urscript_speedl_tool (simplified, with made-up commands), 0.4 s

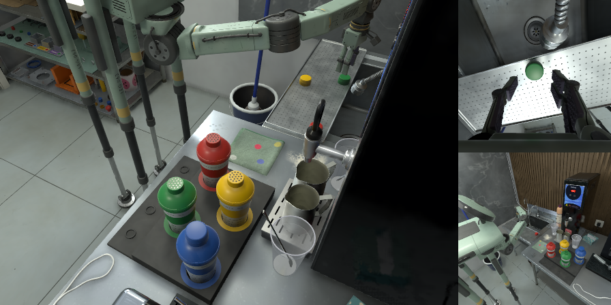R 444 718 1116, -1 100 0, -69 -1 -73, 63. Base. Camera 1578, 0 73 68, 100 0 0

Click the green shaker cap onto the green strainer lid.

speedl(in_tool([-0.001, 0.000, 0.012, 0.00, 0.00, 0.00]), a=5)
rq_move(122)
set_base([0.000, 0.000, 0.000])
